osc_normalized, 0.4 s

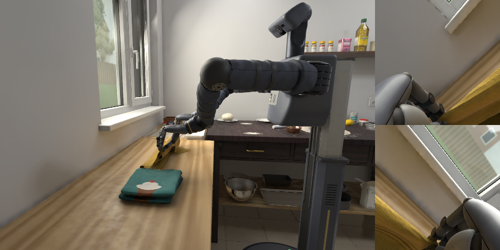R 608 -253 956, 48 -21 -85, 88 2 48, 0, tips 15 38 124, 21 52 126, 2 47 126, -12 47 121, -28 49 110. L 602 119 954, 47 21 -86, -87 -2 -49, 0, tips 15 -36 125, 21 -51 126, 6 -50 127, -12 -47 122, -27 -49 109. Base. Camera 378 980 1206, 13 -98 -17, -99 -13 0

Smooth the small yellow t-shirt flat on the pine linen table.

[-0.032, -0.002, -0.027, 0.000, 0.000, 0.000, 1.00, 0.000, 0.000, 0.000, 0.000, 0.000, 0.000, 0.000, 0.000, 0.000, 0.000, 0.000, 0.000, 0.000, 0.000, 0.000, -0.026, 0.001, -0.029, 0.000, 0.000, 0.000, 1.00, 0.000, 0.000, 0.000, 0.000, 0.000, 0.000, 0.000, 0.000, 0.000, 0.000, 0.000, 0.000, 0.000, 0.000, 0.000, 0.000, 0.000, 0.000]
